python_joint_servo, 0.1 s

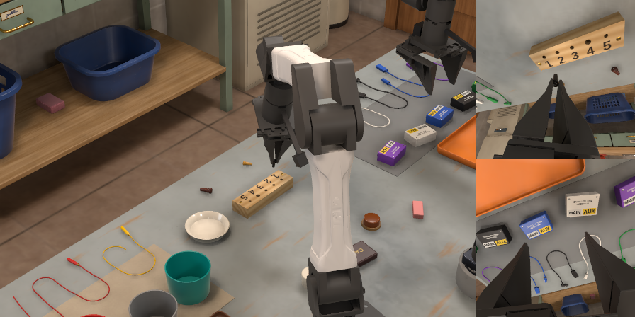R joints 0 23 77 79 88 -3, 398 -294 119, 3 4 -100, -6 100 4, 75. L joints 23 17 91 52 91 -1, 423 149 90, 32 -11 -94, 41 91 3, 8. Camera -591 941 1003, 67 -46 -58, -58 -82 -1
right.servo_j([0.006, 0.398, 1.339, 1.371, 1.530, -0.056])
right.gripper.move(0.075)
left.servo_j([0.407, 0.305, 1.588, 0.899, 1.596, -0.021])
left.gripper.move(0.008)

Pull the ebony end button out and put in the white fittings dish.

left.servo_j([0.407, 0.264, 1.588, 0.899, 1.599, -0.021])
left.gripper.move(0.000)
